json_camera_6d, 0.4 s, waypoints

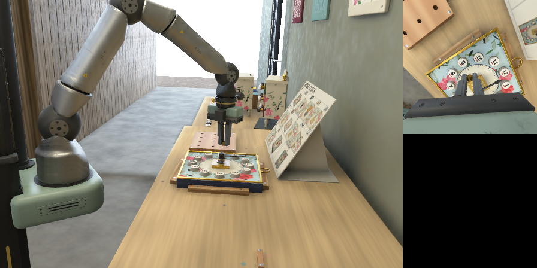R 76 25 1218, -2 96 27, 85 16 -50, 12. Base. Camera 453, 3 -96 -28
{"arm": {"position": [0.076, 0.025, 1.218], "rotation": [0.524, -0.221, 0.822, 0.851, 0.163, -0.499], "gripper": 0.012}, "base": [0.000, 0.000, 0.000]}

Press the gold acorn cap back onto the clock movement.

{"arm": {"position": [0.065, 0.036, 1.160], "rotation": [0.522, -0.221, 0.823, 0.852, 0.165, -0.496], "gripper": 0.000}, "base": [0.000, 0.000, 0.000]}
